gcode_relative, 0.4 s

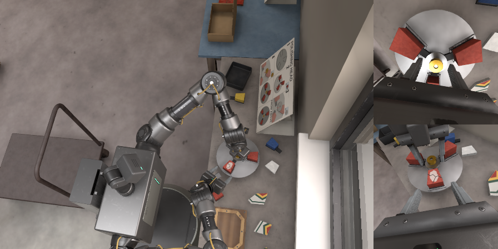R 398 203 97, 36 68 -64, 89 -46 0, 74. L 456 317 72, -1 0 -100, 84 -54 -1, 64. Camera 535 -267 1799, -19 37 -91, 97 18 -13

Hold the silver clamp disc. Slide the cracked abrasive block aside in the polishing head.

T2 G91 G1 X-0.3 Y-0.5 Z-7.7 A-0.1 B-0.2 C-7.7 S64.1
